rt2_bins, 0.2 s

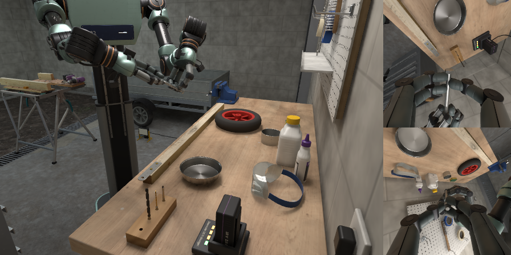R 644 87 1230, -9 87 -48, -97 2 23, 1, tips 0 -13 145, 12 5 146, -12 5 146. L 637 152 1186, 40 -43 -81, 91 27 30, 0, tips 0 11 129, 12 -6 130, -12 -7 130. Camera 1409 -112 1390, -86 35 -38, 38 93 0

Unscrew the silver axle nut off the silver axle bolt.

0 128 129 128 130 96 146 255 128 128 128 128 128 128 128 128 128 128 128 128 128 128 128 254 128 128 128 128 129 127 128 128 128
